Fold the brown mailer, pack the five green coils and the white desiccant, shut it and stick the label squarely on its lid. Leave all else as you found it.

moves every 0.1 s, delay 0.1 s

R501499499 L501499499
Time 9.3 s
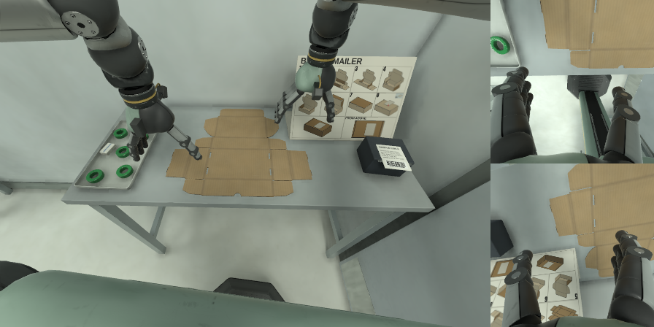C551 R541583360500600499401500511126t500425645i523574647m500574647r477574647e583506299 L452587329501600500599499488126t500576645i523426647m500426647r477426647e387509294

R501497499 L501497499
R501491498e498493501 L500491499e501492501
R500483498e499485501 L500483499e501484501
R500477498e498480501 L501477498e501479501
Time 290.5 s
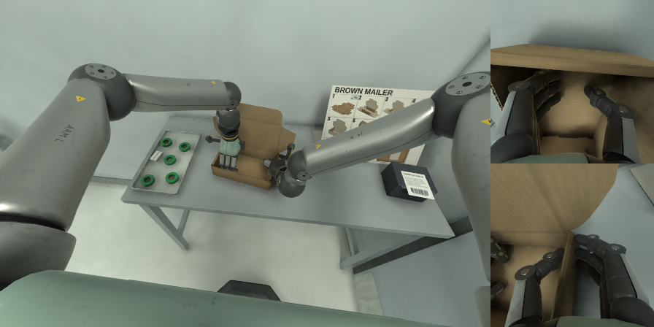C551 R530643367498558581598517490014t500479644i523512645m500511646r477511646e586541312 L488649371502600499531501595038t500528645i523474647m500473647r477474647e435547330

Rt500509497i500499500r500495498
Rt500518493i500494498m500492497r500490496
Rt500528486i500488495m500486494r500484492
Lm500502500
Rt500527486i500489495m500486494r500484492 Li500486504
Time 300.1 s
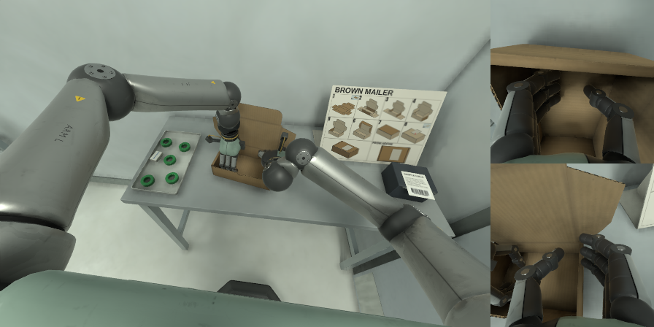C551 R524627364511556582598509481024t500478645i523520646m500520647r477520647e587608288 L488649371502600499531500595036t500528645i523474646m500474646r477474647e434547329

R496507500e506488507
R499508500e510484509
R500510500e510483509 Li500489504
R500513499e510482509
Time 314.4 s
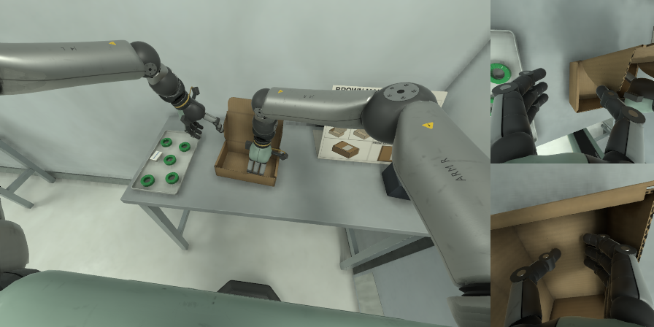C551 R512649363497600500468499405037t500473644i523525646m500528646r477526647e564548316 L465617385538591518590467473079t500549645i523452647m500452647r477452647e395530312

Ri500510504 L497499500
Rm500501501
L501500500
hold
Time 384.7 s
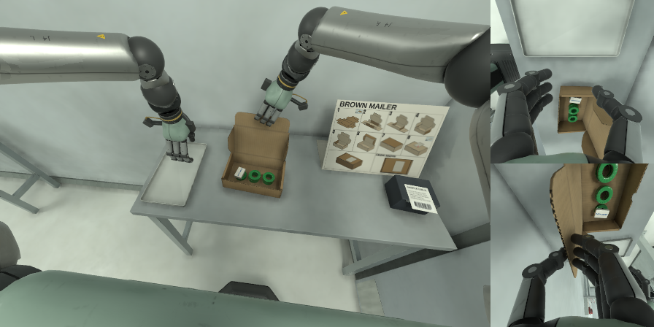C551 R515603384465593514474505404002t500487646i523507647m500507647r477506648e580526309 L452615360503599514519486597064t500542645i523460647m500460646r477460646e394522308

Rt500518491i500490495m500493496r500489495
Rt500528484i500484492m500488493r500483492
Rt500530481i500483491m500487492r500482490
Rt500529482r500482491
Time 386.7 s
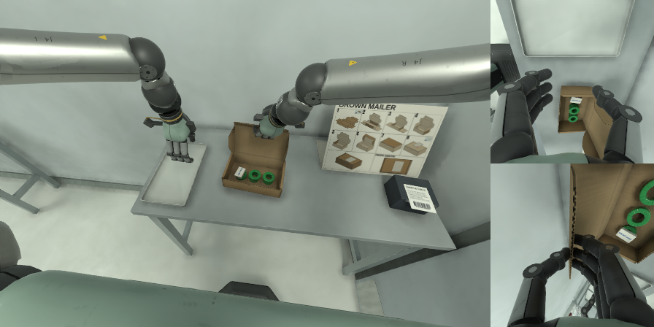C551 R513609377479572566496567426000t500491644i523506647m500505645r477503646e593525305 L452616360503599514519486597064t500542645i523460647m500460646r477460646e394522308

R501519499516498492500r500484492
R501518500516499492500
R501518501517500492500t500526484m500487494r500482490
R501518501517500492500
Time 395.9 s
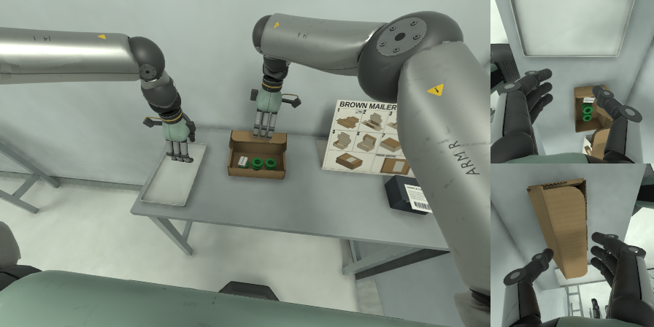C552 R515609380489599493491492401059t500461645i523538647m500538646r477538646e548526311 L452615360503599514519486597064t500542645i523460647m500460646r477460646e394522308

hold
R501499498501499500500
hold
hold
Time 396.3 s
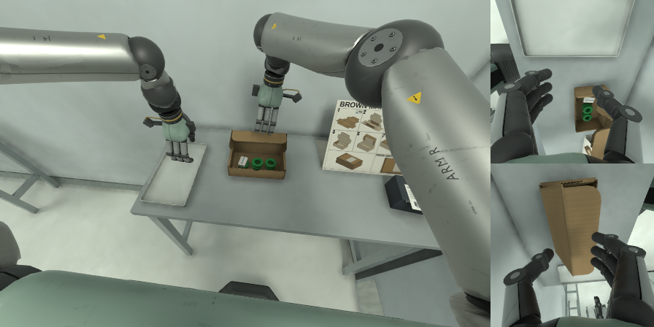C551 R516608382489599494492493401059t500461645i523538647m500538646r477538646e547527311 L452615360503599514519486597064t500542645i523460647m500460646r477460646e394522308

hold
hold
R501501497
R501501496
hold
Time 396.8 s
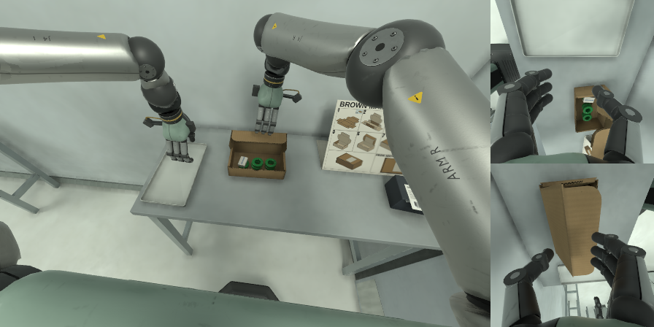C552 R516609382489599494492493401059t500461645i523538647m500538646r477538646e547527311 L452615360503599514519486597064t500542645i523460647m500460646r477460646e394522308

hold
hold
R501509496
R501518495
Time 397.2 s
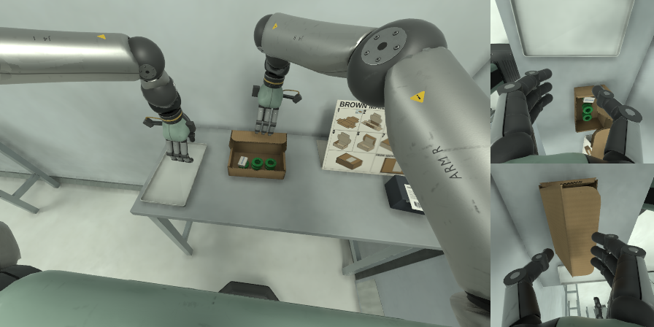C551 R516610381489599494492493401059t500461645i523538647m500538646r477538646e548527311 L452615360503599514519486597064t500542645i523460647m500460646r477460646e394522308

R502522493
R501520491500500500500
R500519489498500499500
R500517490497500498500
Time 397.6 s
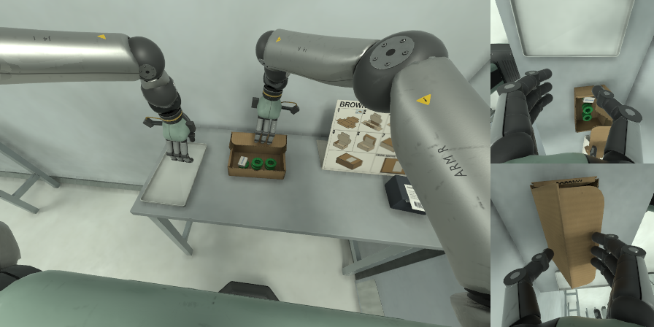C551 R515620378490599492492491401059t500461645i523538647m500538646r477538646e551531312 L452615360503599514519486597064t500542645i523460647m500460646r477460646e394522308

R499517490496500497500
R499516490496499497500i500500499
R500516490498499497500
R501516491501500497500
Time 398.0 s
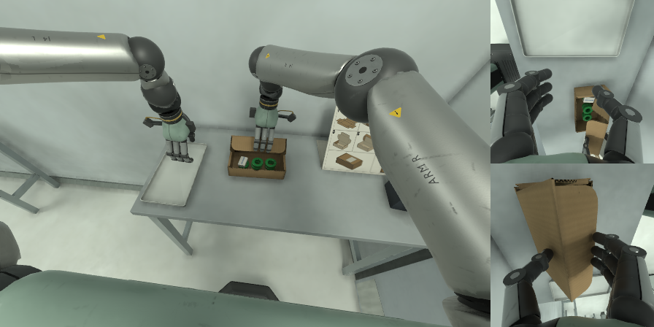C552 R515627375495599488493487401060t500460645i523539646m500538646r477538646e547536313 L452616360503599514519486597064t500542645i523460647m500460646r477460646e394522308

R502516492505500498500i500498500
R502515493509500499500
R502513496510500499500
R502512498509500500500r500499500
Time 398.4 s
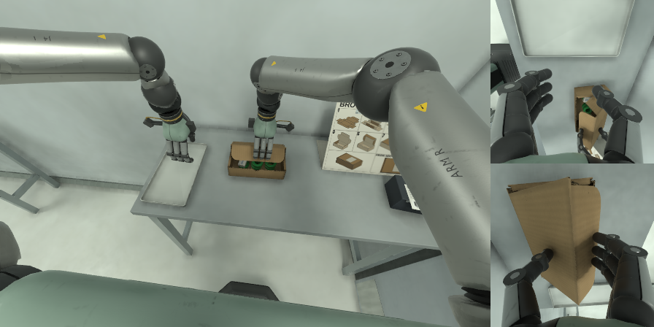C551 R515633373497600499492499400061t500460645i523539646m500539646r477539647e557535314 L452615360503599514519486597064t500542645i523460647m500460646r477460646e394522308

R501512499508500500500
R501512499507500499500i500497500m500498500
R501512499507500499500r500498500
R501511498507500500500
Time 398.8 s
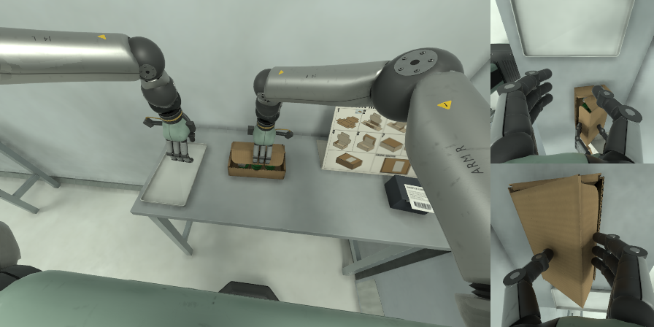C551 R515638373498599511492511401061t500461645i523539646m500539647r477539647e563536314 L452615360503599514519486597064t500542645i523460647m500460646r477460646e394522308

R501507498504500500500i500496500m500497500 L501499499
R502504499
hold
Rt500499500i500496500m500497500r500497500
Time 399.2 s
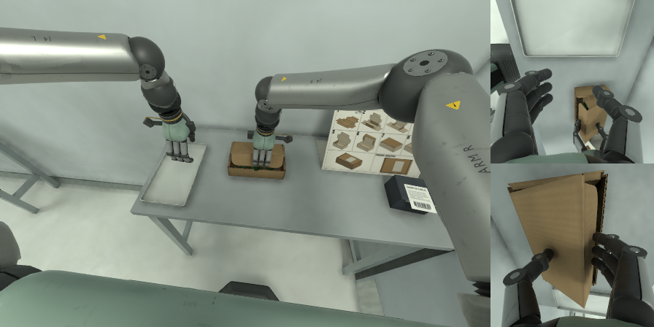C551 R515639373498599515492515401061t500461645i523539647m500539647r477539647e565536314 L452615360503599514519486597064t500542645i523460647m500460646r477460646e394522308

R502503500500500500500
R502506498504500500500t500499501
R501509496507500499500i500496500m500497500
R501509494t500498501i500496500m500497500
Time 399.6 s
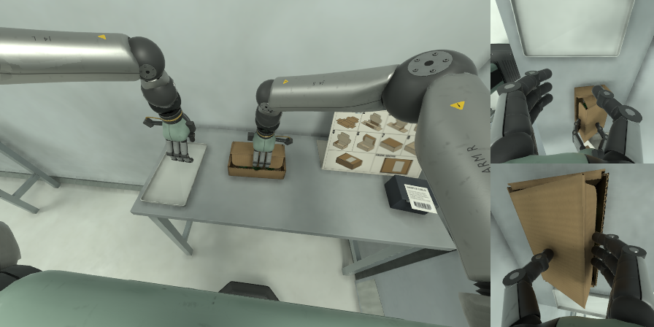C551 R515641372498598521492521403060t500460645i523538647m500538647r477538647e567536314 L452615360503599514519486597064t500542645i523460647m500460646r477460646e394522308

R501508494498500498500t500499501
R501507494492500498500
R500505495489500499500
R500505494489500500500t500502500i500500499m500501500r500501500
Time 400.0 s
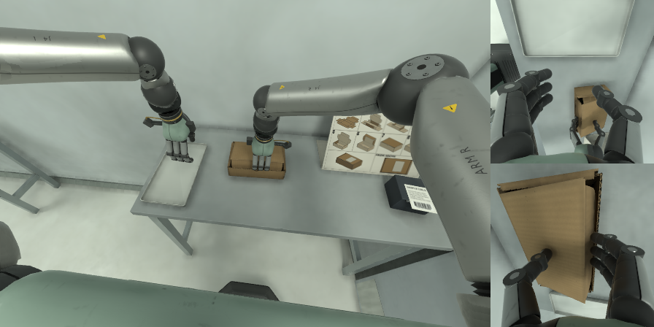C551 R514643370500599514493514401061t500458645i523535647m500536647r477537647e564538314 L452615360503599514519486597064t500542645i523460647m500460646r477460646e394522308

R501505493489500500500i500502500
R501506493488500500500t500504500i500503500m500502500
R501506495488500501500
R500504497492500501500t500505499
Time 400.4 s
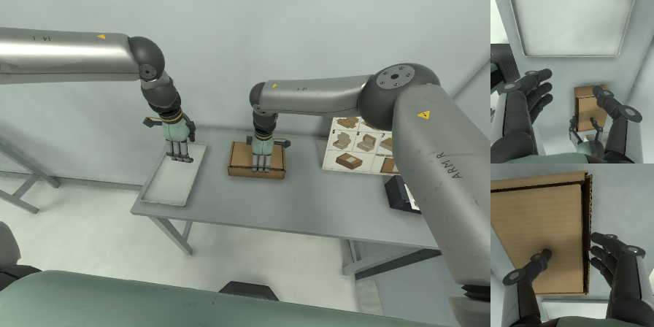C551 R514645368500600498492498400062t500458645i523537647m500537647r477537647e557542315 L452615360503599514519486597064t500542645i523460647m500460646r477460646e394522308

hold
hold
Rt500505500
Rt500504500i500498500m500498500r500498500
R501505495502500500500t500506500i500497500m500497500r500497500
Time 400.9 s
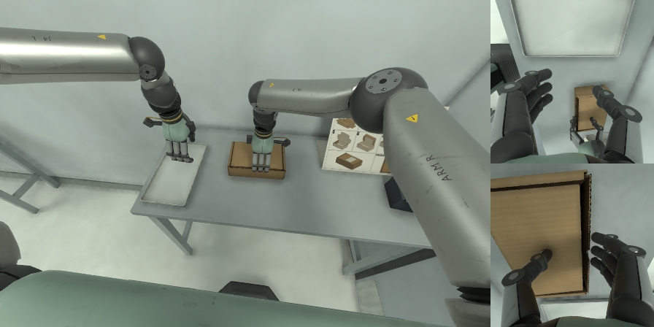C551 R514645368500600497492497400061t500459645i523537647m500538647r477537647e556542315 L452615360503599514519486597064t500542645i523460647m500460646r477460646e394522308

R501506495507500499500t500508500i500496500m500496500r500496500
R501507495509500499500t500520497i500491499m500491499r500491499
R501507496509500499500t500521496i500490498m500490498r500490498
R501506499508500499500t500517497i500491499
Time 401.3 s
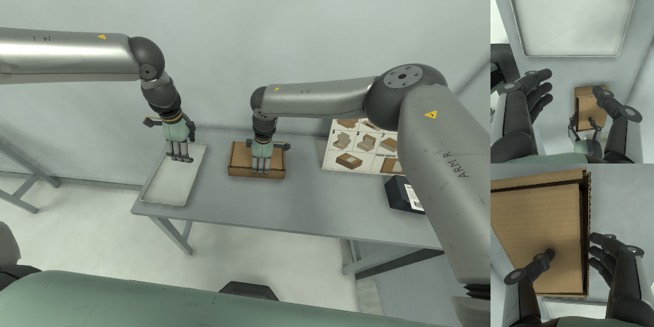C551 R514647367501599511492511401045t500470643i523532646m500532646r477531646e563541315 L452615360503599514519486597064t500542645i523460647m500460646r477460646e394522308

R501505501507500500500t500513498i500490499m500490499r500490499
R501504502t500505500i500493500m500493500r500493500
Rt500501501i500495500m500495500r500495500
Rt500497502i500498501m500498501r500498501
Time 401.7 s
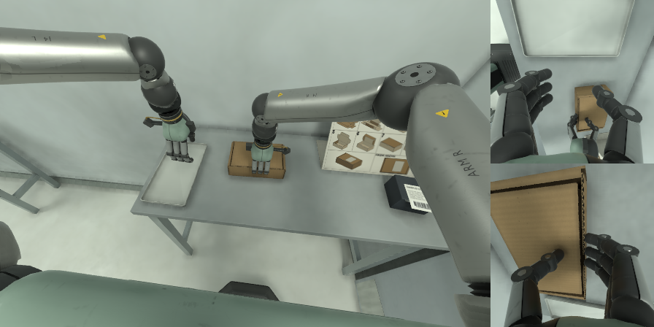C551 R514647368501598517492517402031t500478642i523526646m500526646r477526645e565540315 L452615360503599514519486597064t500542645i523460647m500460646r477460646e394522308

Rt500495502i500499501m500499501r500500501
Rt500494502i500500501m500500501
Rt500493502
R501503501i500500499r500501500
R501499499t500490502i500502500m500502500r500503500
R501494498t500486502i500507500m500507500r500507500
R501485497t500486502i500510500m500510500r500510500
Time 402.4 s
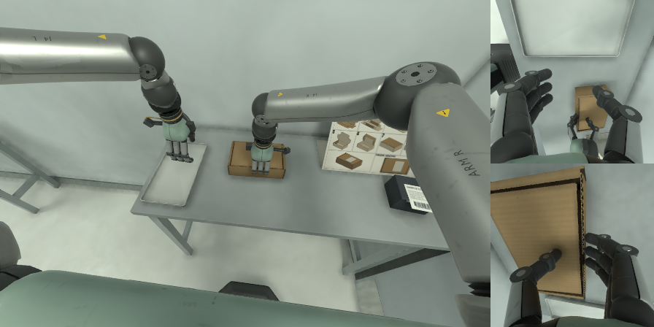C552 R514646367501598517492517402041t500470644i523529647m500529647r477529646e566539314 L452616360503599514519486597064t500542645i523460647m500460646r477460646e394522308

R500477494t500490501i500509500m500509500
R500472493
R501473495
R501483497
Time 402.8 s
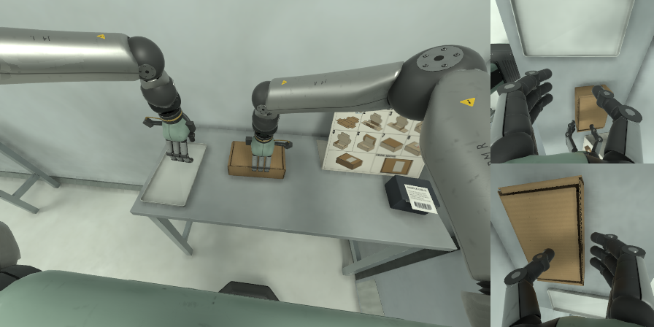C551 R514636366501598517492517402059t500461645i523537647m500537647r477537646e568533313 L452615360503599514519486597064t500542645i523460647m500460646r477460646e394522308

Rr500501500
hold
hold
hold
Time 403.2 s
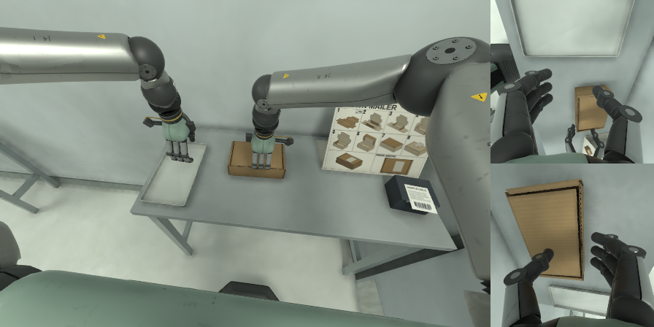C552 R514635365501599517492517402059t500461645i523538647m500538647r477538646e568532312 L452615360503599514519486597064t500542645i523460647m500460646r477460646e394522308

hold
R500499499
hold
R501499499
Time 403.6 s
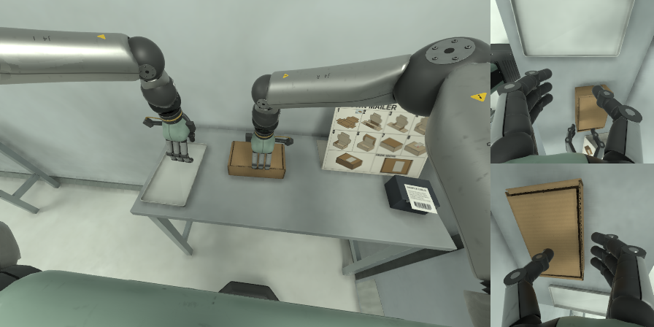C551 R514634365501599517492517402059t500461645i523538647m500538647r477538646e568532312 L452615360503599514519486597064t500542645i523460647m500460646r477460646e394522308

hold
R501499499
hold
B500501497
B501502487
B501503472
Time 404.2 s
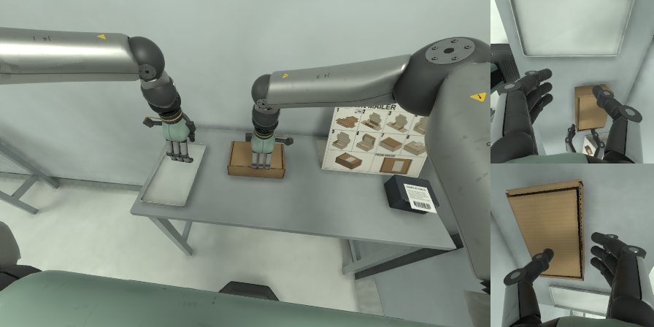C551 R514634366501599517492517402059t500461645i523538647m500538647r477538646e568532313 L452615360503599514519486597064t500542645i523460647m500460646r477460646e394522308

B502505458
B502506446
B503507437
B503508431
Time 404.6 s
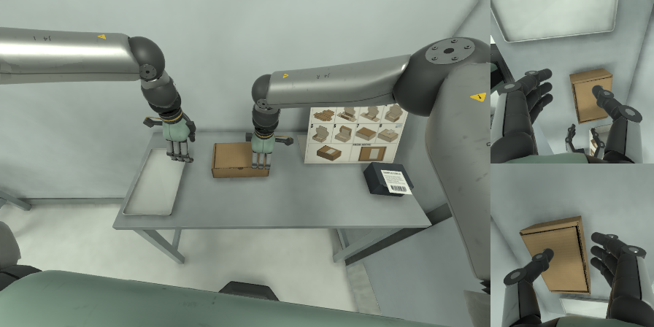C551 R514635366501599517492517402059t500461645i523538647m500538647r477538646e568532312 L452615360503599514519486597064t500542645i523460647m500460646r477460646e394522308

B503508430
B503508429
B503508432
B503507439
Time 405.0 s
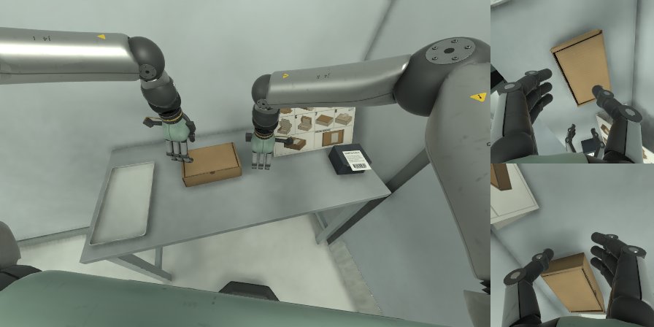C552 R514634365501599517492517402059t500461645i523538647m500538647r477538646e568532312 L452615360503599514519486597064t500542645i523460647m500460646r477460646e394522308

B503506450
B502504462
B501503476
B500501490
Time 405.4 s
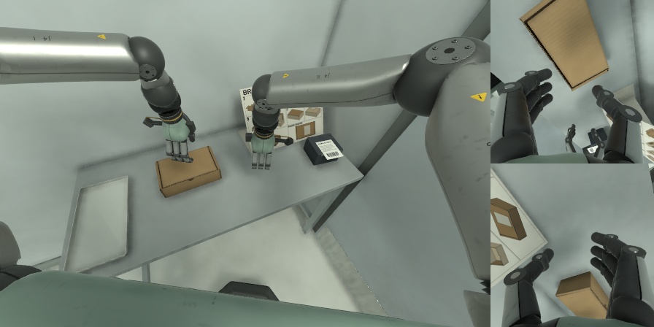C552 R514635365501599517492517402059t500461645i523538647m500538647r477538646e567532312 L452615359503599514519486597064t500542645i523460647m500460646r477460646e393522307

hold
hold
hold
hold
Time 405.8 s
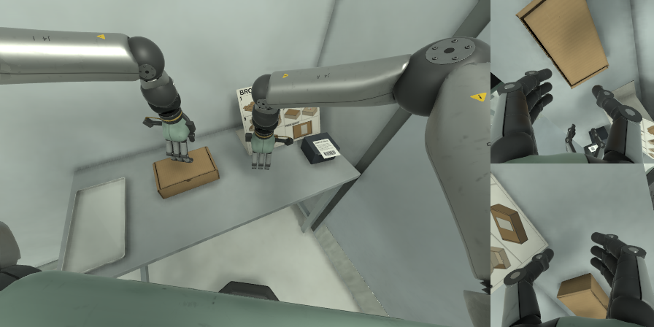C551 R514634366501599517492517402059t500461645i523538647m500538647r477538646e568532313 L452615360503599514519486597064t500542645i523460647m500460646r477460646e394522308

R533499497508496501500t500502500i500498500m500498500r500498500 L486502501499493500500t500498500i500501500m500502500r500502500
R564498493516492501500t500505500i500495500m500495500r500495500 L471505502497486500500t500497500
R577497491520491502500t500509500i500491500m500491500r500492500 L468505502496484500500t500492499i500504500m500504500r500504500
R576498491520491502500t500510500i500490500m500490500r500490500e584498461 L468504503496484500500t500498500i500501500m500501500r500501500
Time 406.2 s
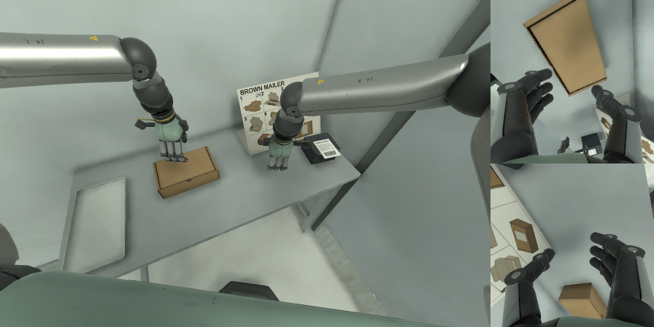C552 R536634364497593536501536407052t500464645i523534647m500534647r477534646e594529305 L442617361501599510503490599060t500539645i523461647m500462646r477462646e390525305

R574499491519491502500t500508498i500496499m500496499r500496499e579504452 L466506503497484500500t500501500
R573499492519491502500t500501500i500499500m500499500r500499500e578514441 L464507503497484500500
R574499492519491502500t500502500i500498500m500498500r500498500e574522429 L465507503496484499500t500502500
R574500492518491502500t500505500m500497500e563529422 L467505503496484499500
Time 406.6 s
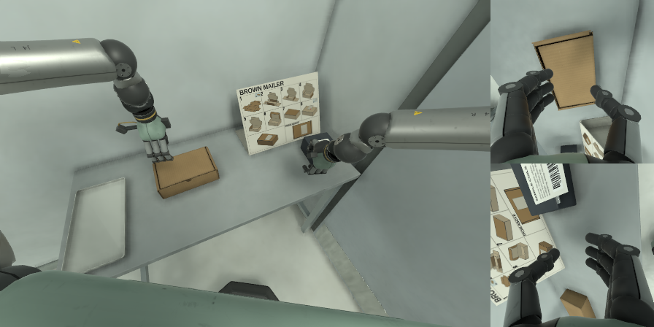C551 R567633362488579560511561422041t500470645i523529646m500529647r477529646e628534279 L427620363501600505478496597059t500539645i523462647m500462646r477463646e384528302

R573501492519492502500t500517495i500491498m500491498r500492498e550534420 L467506503497484500500
R568500493518492502500t500501500i500498500m500498500r500499500e536539424 L469505503497485501500
R544499495512494500500r500499501e518529453 L480503502498491500500
R518499497m500503501e505510483
